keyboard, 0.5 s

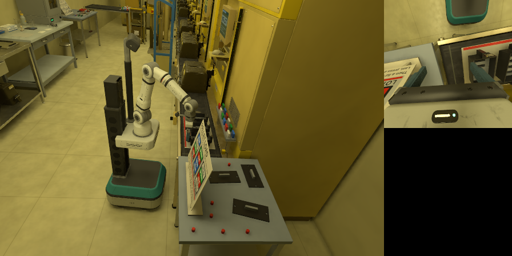R 67 900 1243, 0 100 0, 4 0 100, 110. Base. Camera 1048, 6 56 83, 99 -10 0

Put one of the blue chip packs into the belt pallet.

> f30
